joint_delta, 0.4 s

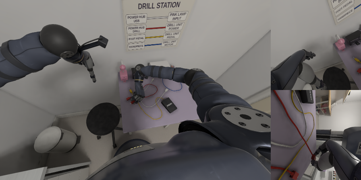R joints 59 39 -79 83 -60 97 11, 401 -125 57, -17 68 -71, -97 -25 0, 5, tips 15 32 125, 16 59 126, 6 44 65, -10 41 58, -21 41 52. L joints 93 29 -77 115 61 -98 81, 503 49 305, 0 0 -100, -100 0 0, 96, tips 15 12 123, 21 -106 124, 4 -106 125, -13 -107 122, -28 -104 102. Torso joints 734. Camera 118 -26 615, 54 -21 -81, -36 -93 0

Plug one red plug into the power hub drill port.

R462618560548559351610495t502511497i501489497m500500498r499501499l500501499
